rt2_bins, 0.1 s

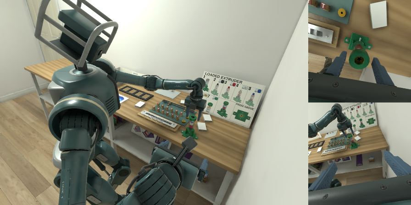R 370 -353 1129, 54 73 -41, 78 -62 -7, 110. L 574 70 942, 4 1 -100, 79 -62 2, 59. Base. Camera 219 -679 1510, 14 84 -52, 99 -13 4

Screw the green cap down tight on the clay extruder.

0 128 128 128 128 128 128 0 127 128 129 129 129 158 118 128 128 128
